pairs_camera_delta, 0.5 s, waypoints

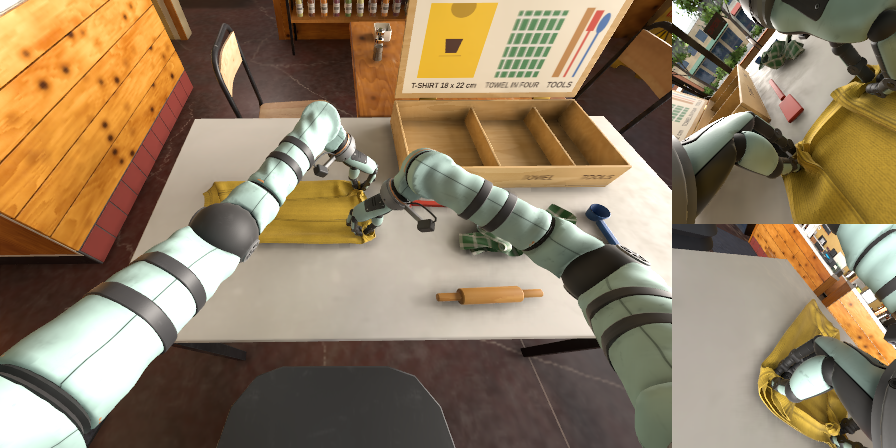R 64 16 582, 2 53 85, -100 1 2, 0, tips 13 35 102, 18 47 104, 3 48 104. L 66 -95 649, 1 53 85, -100 0 1, 2, tips 12 -26 106, 21 -41 105, 4 -41 106. Base. Head 0 46. Camera 1281, 0 -53 -85

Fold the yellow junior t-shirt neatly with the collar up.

R: position x=-7 y=-13 z=-20 rotation rx=-0.1 ry=+2.3 rz=-1.4 thumb thumb_x=+1 thumb_y=+6 thumb_z=-2 index index_x=+0 index_y=-6 index_z=-2 middle middle_x=+0 middle_y=-1 middle_z=-1 | L: position x=-8 y=-11 z=-20 rotation rx=-0.6 ry=+1.5 rz=-1.0 grip=-2 thumb thumb_x=+2 thumb_y=-21 thumb_z=-7 index index_x=-4 index_y=+10 index_z=-5 middle middle_x=+0 middle_y=+7 middle_z=-4 | base forward=+0 left=+0 turn_left=+0.0
